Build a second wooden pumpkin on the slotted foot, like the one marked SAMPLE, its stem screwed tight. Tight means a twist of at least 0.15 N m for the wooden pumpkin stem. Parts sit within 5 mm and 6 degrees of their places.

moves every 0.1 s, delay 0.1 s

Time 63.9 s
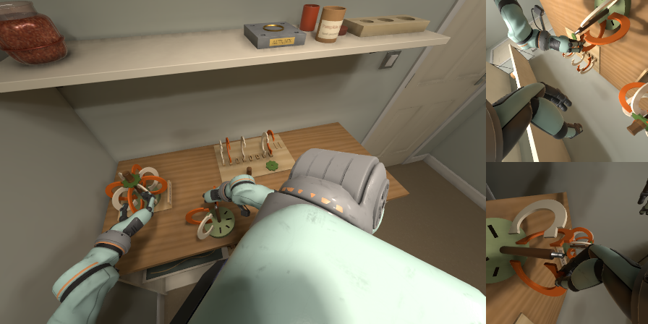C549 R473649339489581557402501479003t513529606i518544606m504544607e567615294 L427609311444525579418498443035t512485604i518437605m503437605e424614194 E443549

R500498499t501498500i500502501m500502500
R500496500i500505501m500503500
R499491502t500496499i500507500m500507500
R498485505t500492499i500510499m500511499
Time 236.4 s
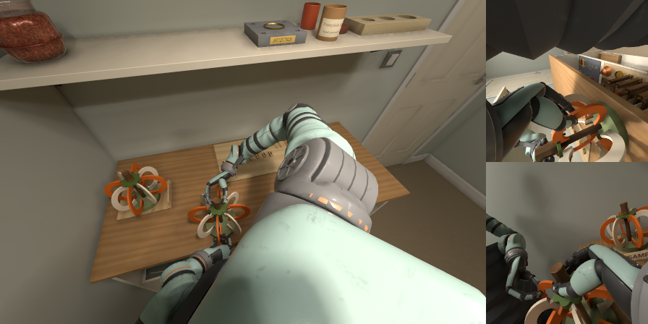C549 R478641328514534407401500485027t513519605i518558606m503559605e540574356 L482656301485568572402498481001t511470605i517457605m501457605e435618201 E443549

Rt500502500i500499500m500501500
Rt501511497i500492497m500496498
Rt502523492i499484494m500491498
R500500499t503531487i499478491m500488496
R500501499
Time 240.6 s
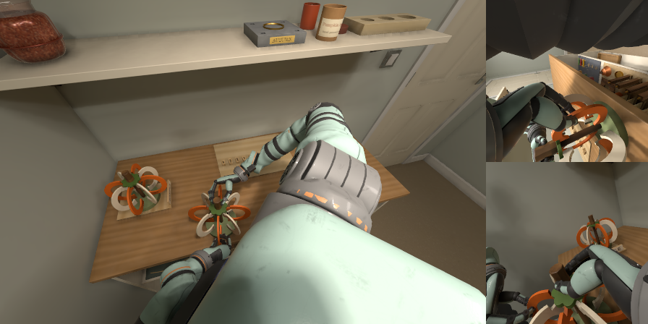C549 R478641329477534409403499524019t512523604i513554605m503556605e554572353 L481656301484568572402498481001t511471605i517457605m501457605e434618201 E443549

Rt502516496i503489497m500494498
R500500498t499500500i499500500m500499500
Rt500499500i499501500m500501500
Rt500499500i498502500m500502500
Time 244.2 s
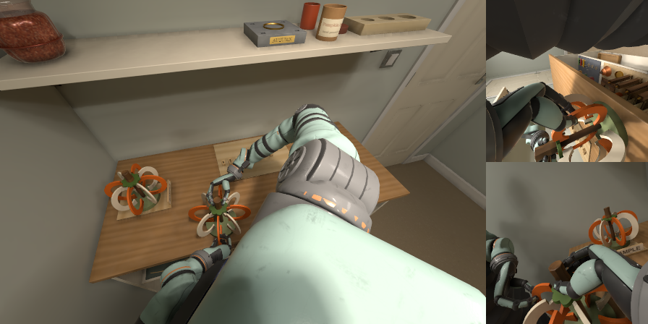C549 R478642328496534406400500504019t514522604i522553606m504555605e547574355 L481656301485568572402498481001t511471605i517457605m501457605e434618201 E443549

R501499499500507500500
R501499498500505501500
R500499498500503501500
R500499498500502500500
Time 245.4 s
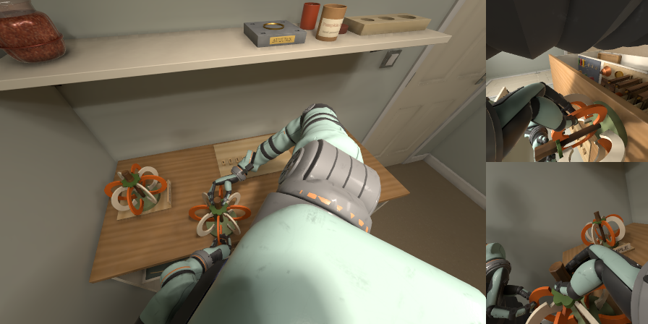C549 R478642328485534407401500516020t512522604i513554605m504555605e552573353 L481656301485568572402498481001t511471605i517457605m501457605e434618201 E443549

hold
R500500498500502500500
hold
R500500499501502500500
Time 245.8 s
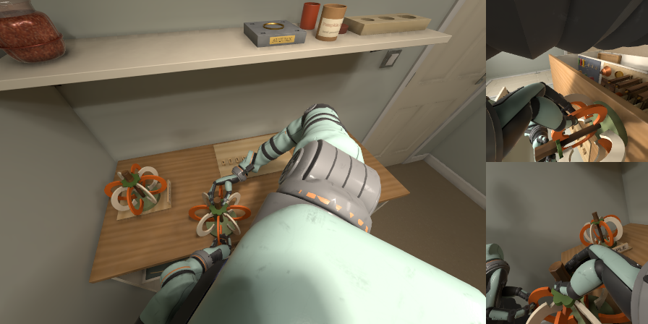C549 R478642328483534408402500519020t513522604i514554605m504555605e552573353 L481656301485568572402498481001t511471605i517457604m501457605e434618201 E443549

R500500499501503500500
Rt503529488
R500500498500502499500
R500500498500502499500
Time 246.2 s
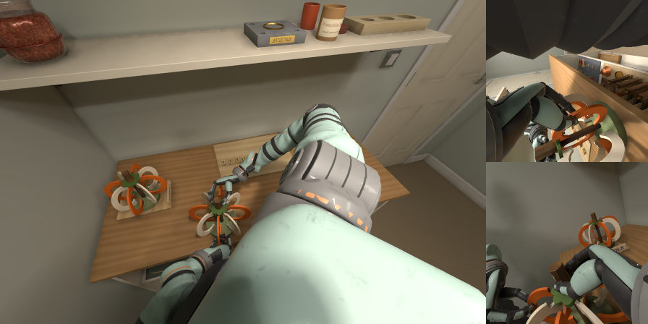C549 R478642329481534408402500520020t513522604i514554605m504555605e553573353 L481656301484568572402498481001t511471605i517457604m501457605e434618201 E443549

R500500499500502500500
R500500499500503500500
hold
R500500498501502500500
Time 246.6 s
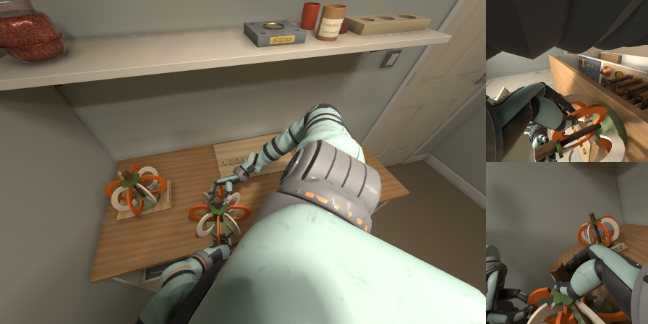C549 R478642328479534408403500523020t512522604i514554605m504555605e554572353 L481656301485568572402498481001t511471605i517457604m501457605e434618201 E443549

hold
R500500499500502500500
R500500499500503500500
hold
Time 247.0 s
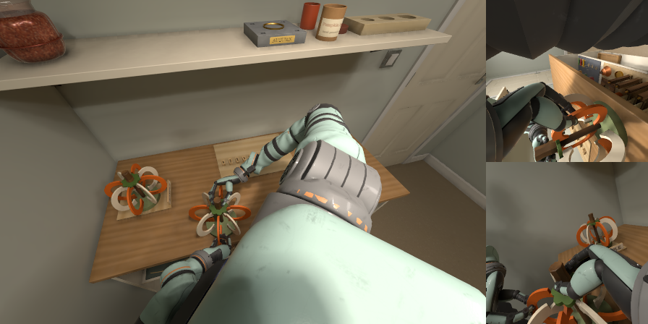C549 R478642328478534409403500524020t512522604i514554605m504555605e554572352 L481656301485568572402498481001t511471605i517457604m501457605e434618201 E443549

hold
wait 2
R500500498500502500500
R500500498500503500500
Rt502529488i502478490
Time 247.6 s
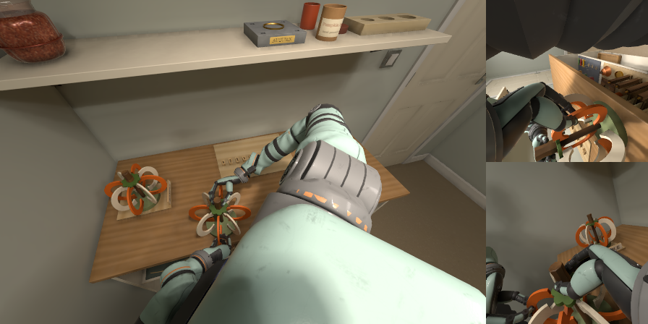C549 R478642328476534409403500526020t512522604i514554605m504555605e555572352 L481656301485568572402498481001t511471605i517457604m501457605e434618201 E443549

R500500499501502500500
R500500499501503500500
Ri493482493m499488495
R500498498500502501500
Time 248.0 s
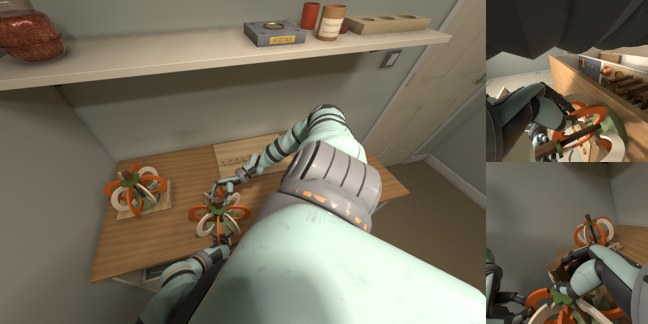C549 R478642328474535410404501529019t513522604i526551605m504555605e556572352 L481656301485568572402498481001t511471605i517457604m501457605e434618201 E443549

hold
R500500498500502501500t503529489i493481492
hold
R500500499500502500500t504528489i495479490
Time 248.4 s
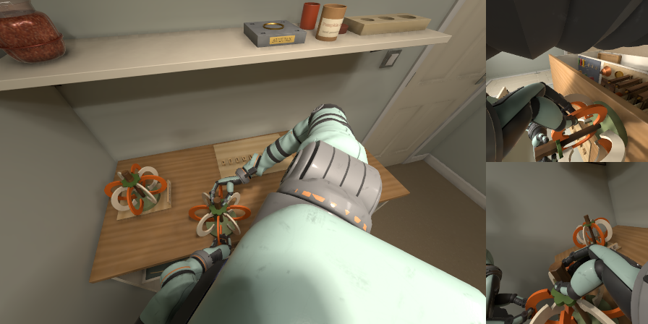C549 R478642329472534410405501530019t512522603i522553606m502556606e556572352 L481656301484568572402498481001t511471605i517457604m501457605e434618201 E443549

R500501499500503500500
hold
R500501499501502500500
R500501499501502500500
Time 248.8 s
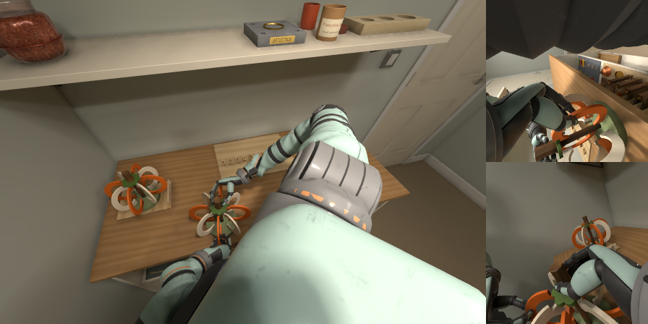C549 R478642329470534411405500532020t511522603i518553606m502556606e557572351 L481656301484568572402498481001t511471605i517457604m501457605e434618201 E443549

R500501498500502500500
R500501498500503500500
hold
R500501499500502500500
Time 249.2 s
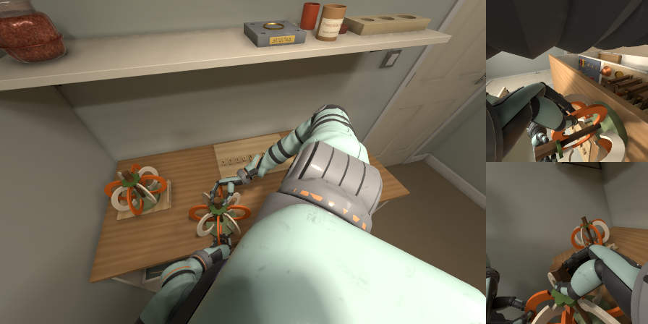C549 R479642329468534412406500534020t511522603i518553606m502556606e558572351 L481656301485568572402498481001t511471605i517457604m501457605e434618201 E443549

R500501499500502500500
hold
R500501498501503499500
Rt506528489m502487494
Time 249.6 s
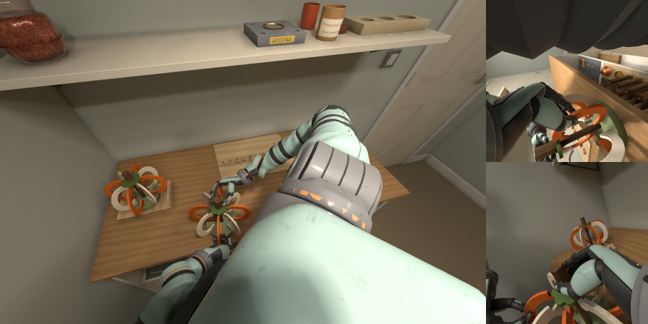C549 R478642329466534412407500536020t511522603i518553606m502556606e559572351 L481656301484568572402498481001t511471605i517457604m501457605e434618201 E443549

R500501499500502500500
R500501499500502500500
hold
hold
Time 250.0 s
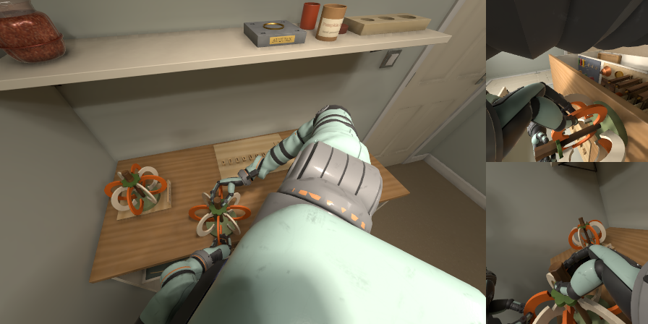C549 R479642329464534413407501538020t512522603i519553606m504556606e559572350 L481656301485568572402498481001t511471605i517457604m501457605e434618201 E443549

R500500498500502500500
hold
hold
R499501498501502500500
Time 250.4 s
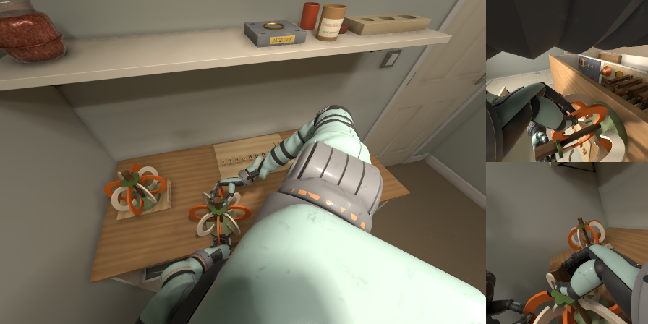C549 R479642328464534413408501539020t512522603i519553606m504556606e560572350 L481656301485568572402498481001t511471605i517457604m501457605e434618201 E443549

hold
R500500498500502500500
R500500499500503500500
hold
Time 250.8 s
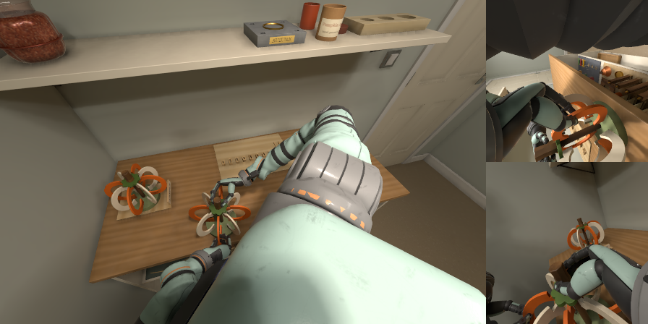C549 R478642329462534414408500540020t512522603i519553606m504556606e560572350 L481656301484568572402498481001t511471605i517457604m501457605e434618201 E443549

R500500499500502500500
R500500499500502500500
R500500499500502500500
R500500499500502500500
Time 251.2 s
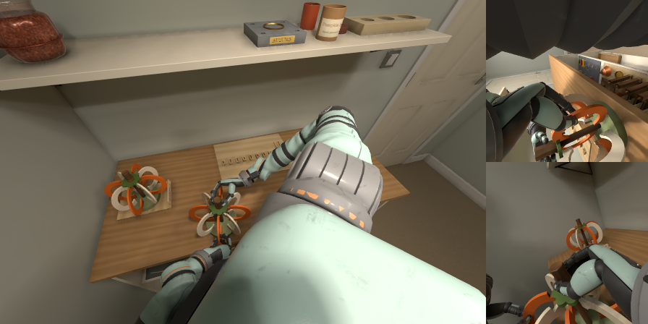C549 R479642328460534415409500542020t513522604i519553605m504556606e561572350 L481656301485568572402498481001t511471605i517457605m501457605e434618201 E443549

hold
R500500499500502500500
hold
R500500499500502500500
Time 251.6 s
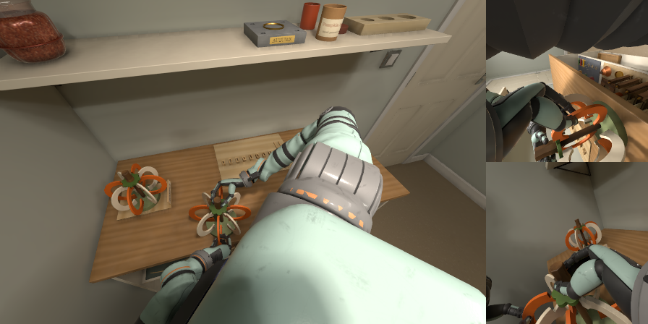C549 R478642328459534416410500544019t513522604i518553605m504555606e562572349 L481656301485568572402498481001t511471605i517457605m501457605e434618201 E443549

hold
R500500499501502500500
Rt506528489m500487494
R500500500500502500500
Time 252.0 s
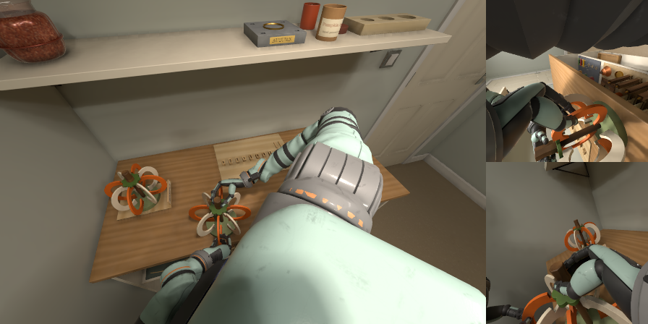C549 R478642328457534416411500546019t513522604i518553605m504555606e563572349 L481656301485568572402498481001t511471605i517457605m501457605e434618201 E443549

hold
R500500499500502500500
hold
R501500500500502499500
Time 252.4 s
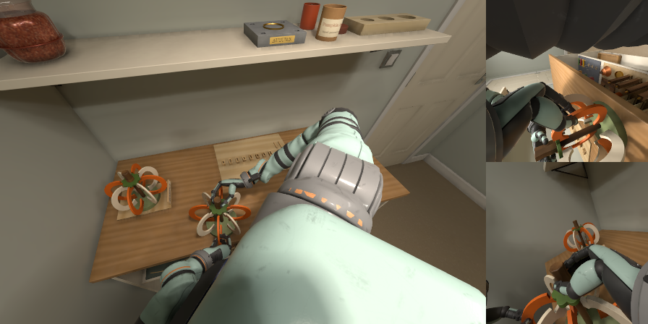C549 R478642328456534417412500547019t513522604i518553605m503555606e563573348 L481656301485568572402498481001t511471605i517457605m501457605e434618201 E443549

hold
R500500499500502500500
R500500499500502500500
R501500500
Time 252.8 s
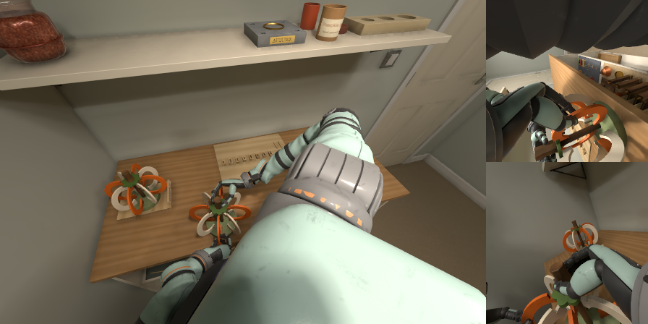C549 R479642328454534418413500549019t513522604i518552605m503555606e564573348 L481656301485568572402498481001t511471605i517457605m501457605e434618201 E443549

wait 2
Rt504522493i498484494m501490496
R500499499t501508498i499494498m500496498
Rt500499500i500501500m500501500
Rt500499500i501501500m500501500
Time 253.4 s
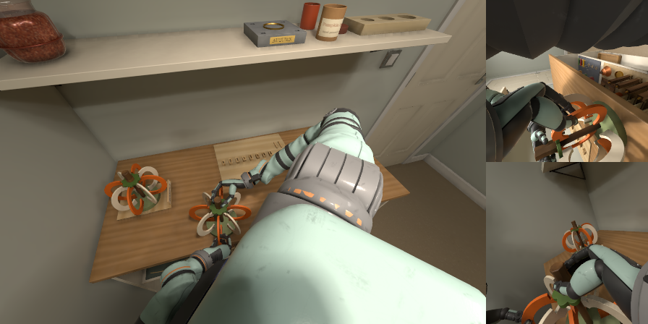C549 R479642328454534418413500549021t513521604i518553605m503556606e564573348 L481656301485568572402498481001t511471605i517457605m501457605e434618201 E443549

R501499501500496500500t500498500i501502500m500502500
R501498502500490500500t500498500i500502500m500502500
R499497502500485500500t500495500i500507500m500505500
R498497502501483499500t500492500i499510499m500507499
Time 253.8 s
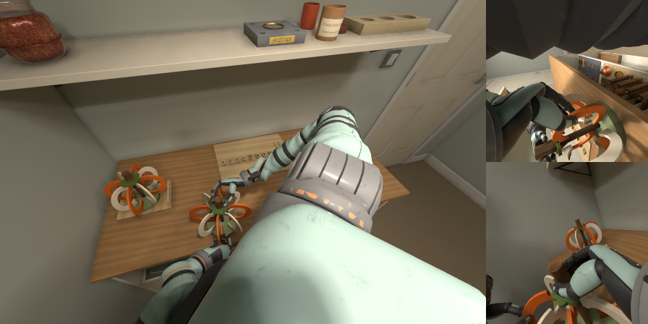C549 R479642329462534414408500540026t513519604i519556606m503558606e561572349 L481656301484568572402498481001t512471605i517456605m501457605e434618201 E443549

R498498501501486499500t500495501i499508500
R499498499500491500500
R500498498500495500500
hold
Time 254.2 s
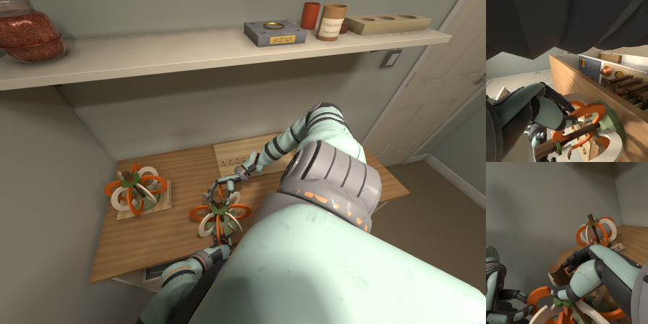C549 R479641329479534408403500523039t513513605i518565606m503565605e555572352 L481656301485568572402498481001t512470605i517456605m501457605e434618201 E443549

hold
hold
hold
R499498500t499501500
hold
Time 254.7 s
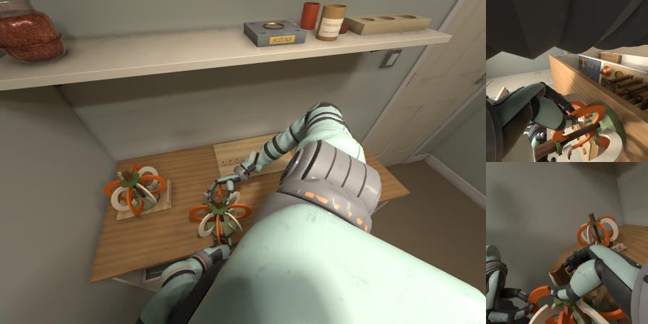C549 R479641329480534408402500522039t513513605i518565606m503565605e554572353 L481656301485568572402498481001t512470605i517456605m501457605e434618201 E443549

hold
hold
R500499498500497500500t500506500i500494500m500496501
R501500498500495500500
R501500498500496500500t500506500i500494500m500495500
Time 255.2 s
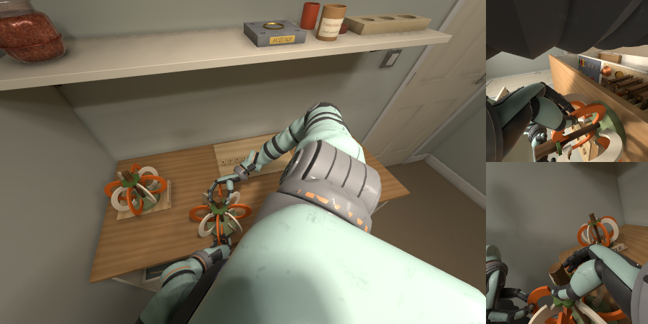C549 R479641329481534408402500520037t512515605i518564606m503565605e553572353 L481656301485568572402498481001t512470605i517456605m501457605e434618201 E443549

Rt500505500i500494500m500494500
Rt500505500i500494500m500494500
Rt500505500i500494500m500495500
Rt500502499i500498499m500499499
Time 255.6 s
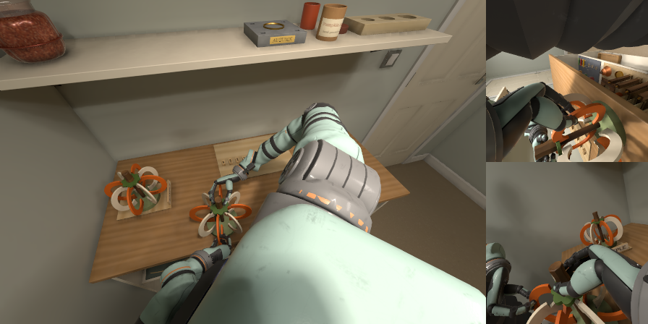C549 R479642329484534407401500517024t513521605i518557606m503558606e552572353 L481656301485568572402498481001t512470605i517456605m501457605e434618201 E443549

Rt501513496i500491497m500496498
Rt503525491i499484494m501492497
Rt504532486i499479491m501489495
hold
Ri499478492m500489496
R500499499t503530487
R500500499
R500501499500502500500
R501501499500504500500
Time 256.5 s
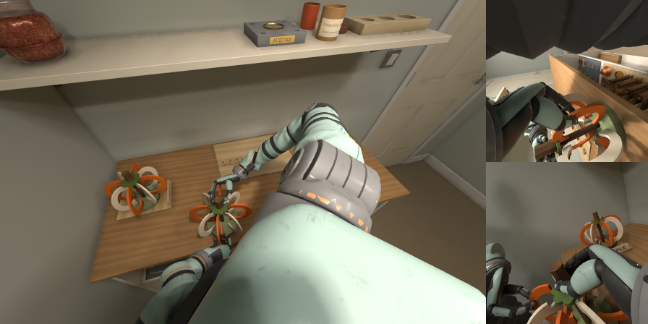C549 R479642329484534407401500517020t513523604i515555605m503556605e552572353 L481656301485568572402498481001t512470605i517456605m501457605e434618201 E443549

R501500499500506500500
R501501499500507500500
R501501499501506500500
R501501499501505499500
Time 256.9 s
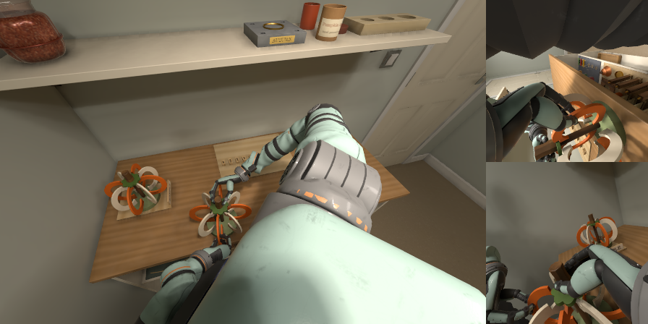C549 R479642329477534409403499524020t512523604i515555606m503556605e555572352 L481656301485568572402498481001t512471605i517456605m501457605e434618201 E443549

hold
R500501499500502500500
R500501499500503500500
hold
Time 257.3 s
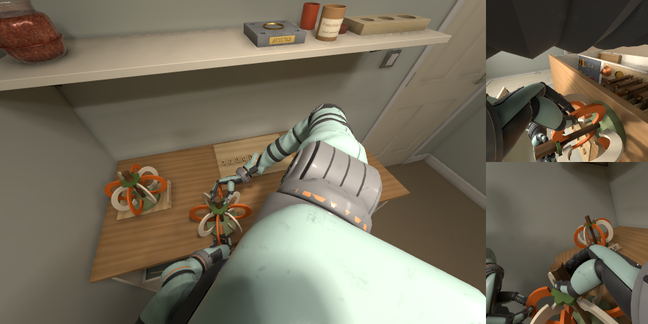C549 R479642329473534410404499528020t512524604i515555606m503557606e556572352 L481656301485568572402498481001t512471605i517456605m501457605e434618201 E443549

R500501499500503499500
hold
R500501499501503500500
R500501499501503500500
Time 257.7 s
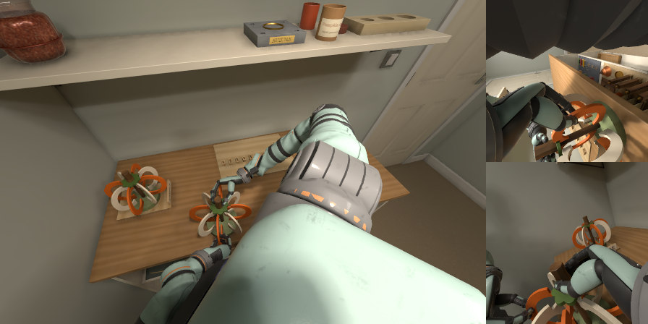C549 R479642329471534410405500531020t512524604i515555606m503557606e557572352 L481656301484568572402498481001t512471605i517456605m501457605e434618201 E443549

R500501499500503499500t503529487i501477490m501488495
R500501499500503499500
R500501500500503500500
R501501499500503500500
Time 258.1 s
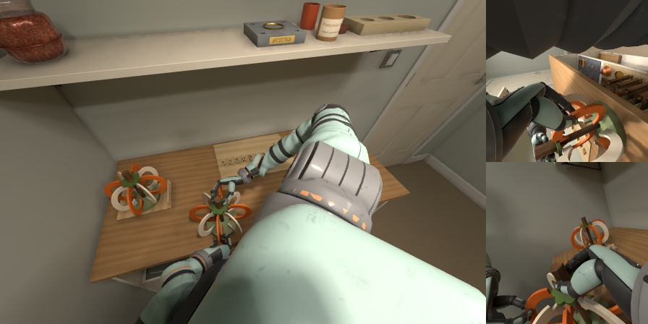C549 R479642329468534412406500534020t511524604i513555606m503557606e558572351 L481656301485568572402498481001t512471605i517456605m501457605e434618201 E443549

R501501499
R501501499501503499500
hold
R500501499500502500500
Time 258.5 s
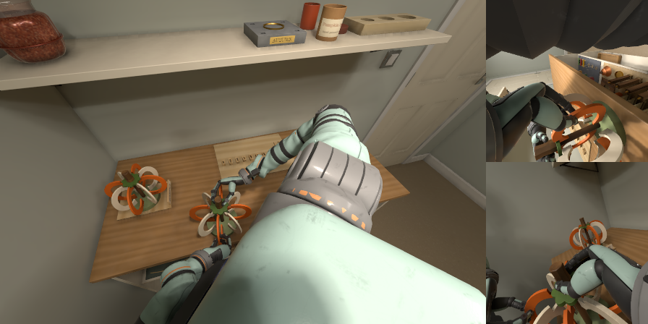C549 R480642329465534413407500537020t511524604i514555606m504557606e560572351 L481656301485568572402498481001t512471605i517456605m501457605e434618201 E443549

hold
hold
hold
R501501499501502500500
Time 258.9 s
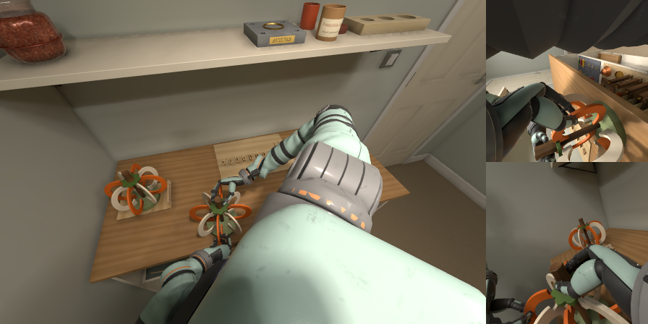C549 R479642329464534413407500538020t511524604i514555605m504557606e560572350 L481656301485568572402498481001t512471605i517456605m501457605e434618201 E443549

hold
R500501499500502499500
R500501499500503499500
R501501499
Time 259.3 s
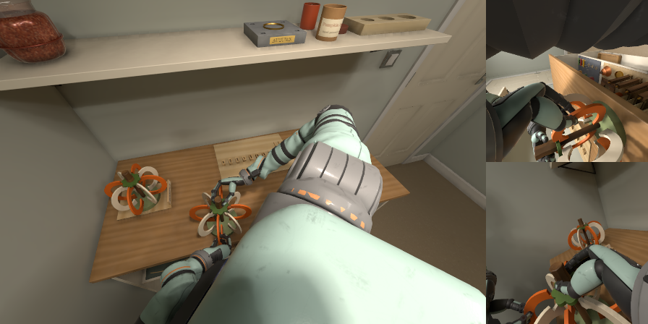C549 R479642329463534413408500539020t511524604i514555605m504557606e560572350 L481656301485568572402498481001t512471605i517456605m501457605e434618201 E443549

R501501499500502500500
R500501499500503500500
hold
R501501499501502500500
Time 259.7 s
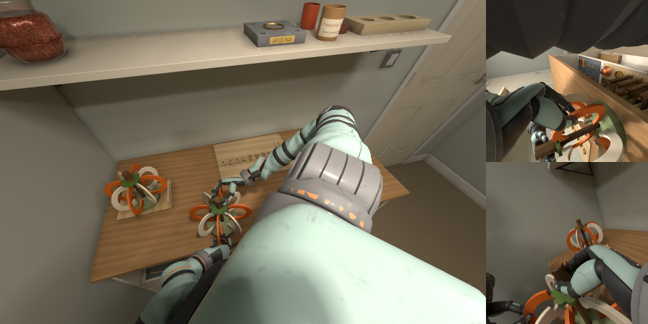C549 R480642329461534414409500541020t511524604i514555605m504557606e561572350 L481656301485568572402498481001t512471605i517456605m501457605e434618201 E443549

R501501499501503499500
hold
R500501499500502500500
R501501500500502500500
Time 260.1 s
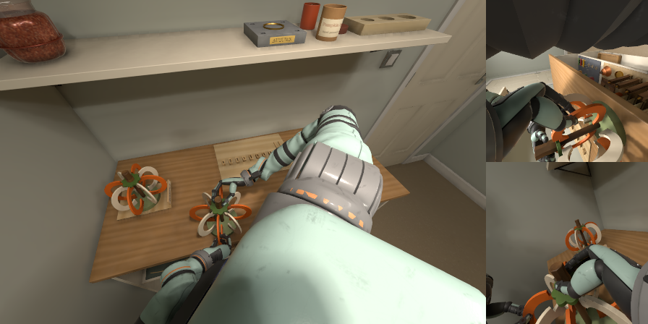C549 R480642329459534415410500543020t511524604i514555605m504557606e562572349 L481656301485568572402498481001t511471605i517456605m501457605e434618201 E443549

R501501499500503500500
hold
Rt503529488i503476489m500487494
hold
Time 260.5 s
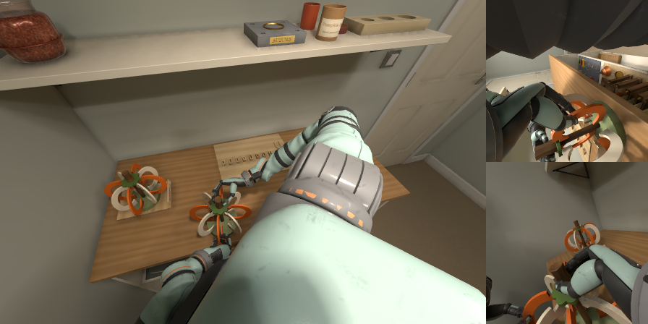C549 R480642329458534416411500545020t511524604i515555605m503557606e563572349 L481656301485568572402498481001t511471605i517456605m501457605e434618201 E443549

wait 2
R500501499501502499500i502477490m500488494
hold
R501501499500502500500
R501501499500503500500
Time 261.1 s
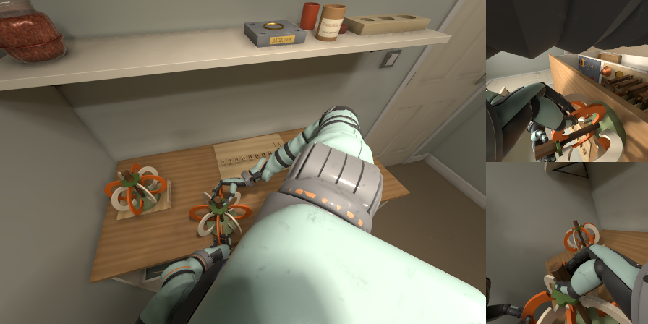C549 R479642329457534416411500546020t511524604i514555605m502557605e563572349 L481656301485568572402498481001t511471605i517456605m501457605e434618201 E443549

hold
R501501499500503500500
hold
R501502499501502499500
